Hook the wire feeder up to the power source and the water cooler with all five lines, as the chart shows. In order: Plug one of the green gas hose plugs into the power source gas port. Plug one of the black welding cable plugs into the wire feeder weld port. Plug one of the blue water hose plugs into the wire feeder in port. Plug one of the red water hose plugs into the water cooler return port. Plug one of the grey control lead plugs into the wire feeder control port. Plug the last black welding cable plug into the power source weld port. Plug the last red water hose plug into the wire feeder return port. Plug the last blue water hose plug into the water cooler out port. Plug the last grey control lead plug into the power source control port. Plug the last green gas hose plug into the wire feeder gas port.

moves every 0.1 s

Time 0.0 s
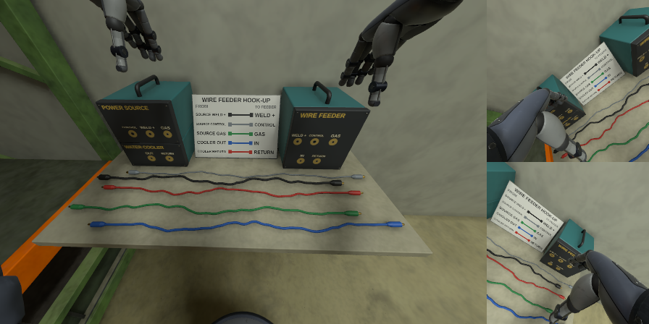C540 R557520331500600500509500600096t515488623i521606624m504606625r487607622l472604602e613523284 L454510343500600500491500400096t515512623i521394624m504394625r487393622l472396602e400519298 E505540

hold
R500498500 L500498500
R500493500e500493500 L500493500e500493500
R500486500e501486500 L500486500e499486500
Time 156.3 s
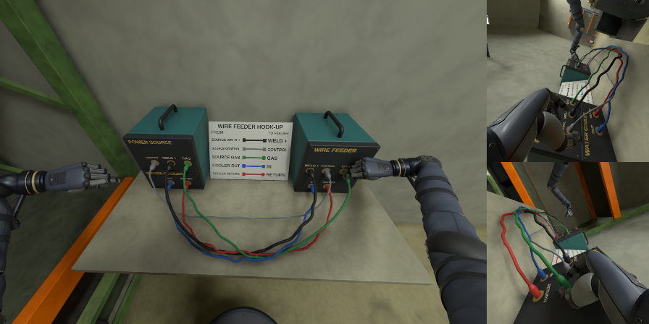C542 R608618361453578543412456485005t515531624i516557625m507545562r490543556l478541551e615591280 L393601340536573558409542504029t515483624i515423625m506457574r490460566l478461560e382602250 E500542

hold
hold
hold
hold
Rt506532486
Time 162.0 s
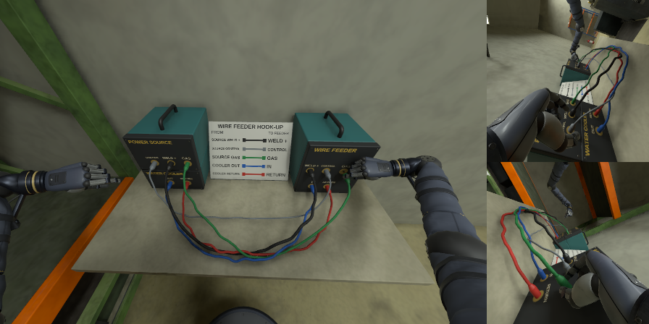C542 R608618361453578543412456485005t514531624i516558625m507545562r490543556l478541551e615591280 L393601340536573558409542504029t515483624i515423625m506457574r490460566l478461560e382602250 E500542

hold
Rt506532486
hold
hold
hold
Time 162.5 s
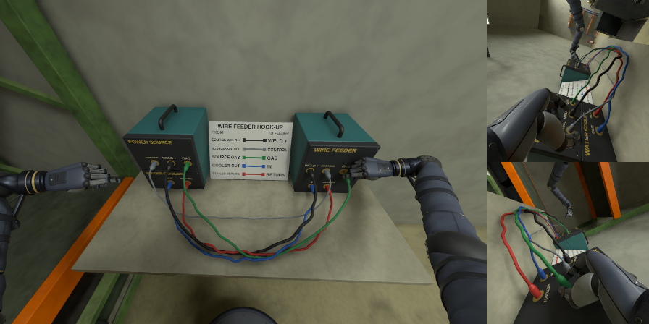C542 R608618361453578543412456485005t515531624i516557625m507545562r490543556l478541551e615591280 L393601340536573558409542504029t515483624i515423625m506457574r490460566l478461560e382602250 E500542

hold
hold
hold
hold
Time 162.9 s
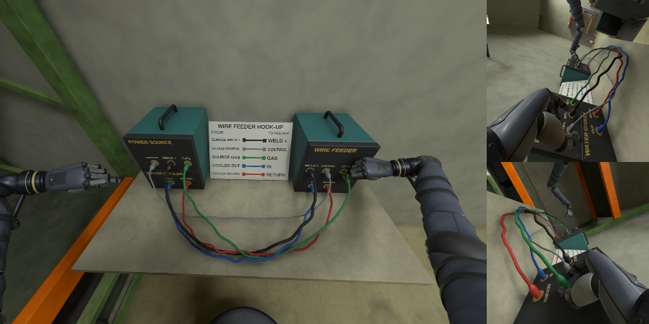C542 R608618361453578543412456485005t515531624i516557625m507545562r490543556l478541551e615591280 L393601340536573558409542504029t515483624i515423625m506457574r490460566l478461560e382602250 E500542

hold
hold
hold
hold
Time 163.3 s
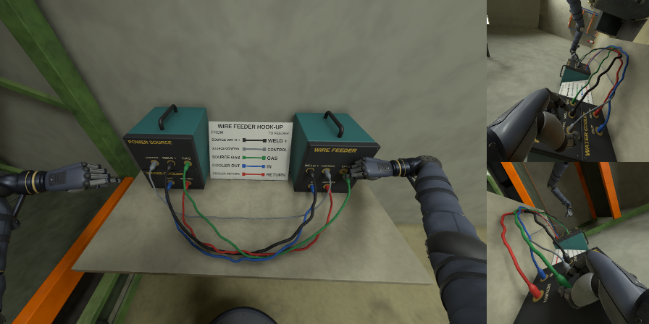C542 R608618361453578543412456485005t516531624i516557625m507545562r490543556l478541551e615591280 L393601340536573558409542504029t515483624i515423625m506457574r490460566l478461560e382602250 E500542

hold
hold
hold
hold
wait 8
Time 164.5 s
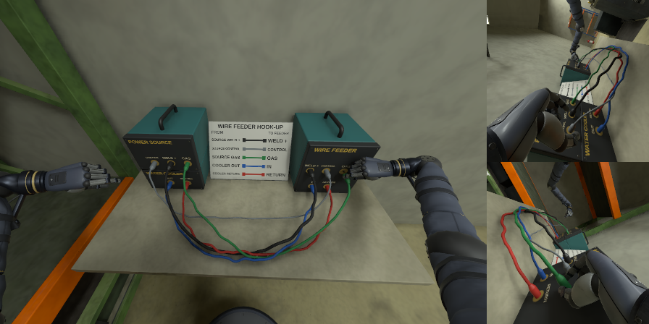C542 R608618361453578543412456485005t516531624i516557625m507545562r490543556l478541551e615591280 L393601340536573558409542504029t515483624i515423625m506457574r490460566l478461560e382602250 E500542

hold
Rt503532486
hold
hold
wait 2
